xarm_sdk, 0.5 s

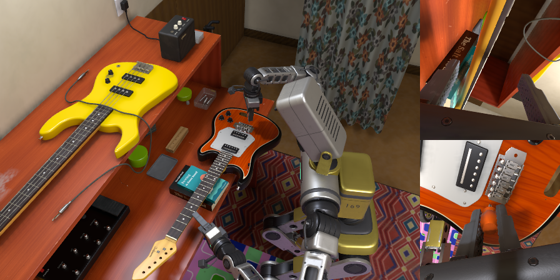R 312 -368 147, 1 6 -100, 26 -96 -5, 17. L 450 158 109, 68 -71 -16, 21 -2 98, 75. Base. Camera 263 916 1368, 12 -67 -73, -99 -15 -3
right.set_servo_cartesian([312.5, -368.1, 146.6, -177.1, -1.5, 15.0])
right.set_gripper_position(133)
left.set_servo_cartesian([450.2, 158.1, 109.1, 99.3, 7.9, 45.0])
left.set_gripper_position(576)
base.move(0.0, 0.0, 0.0)

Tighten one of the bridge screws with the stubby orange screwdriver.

right.set_servo_cartesian([312.9, -367.6, 121.3, -177.6, -1.8, 19.6])
right.set_gripper_position(3)
left.set_servo_cartesian([477.1, 175.5, 84.4, 91.2, -2.9, 50.9])
base.move(-0.2, 0.0, 0.0)
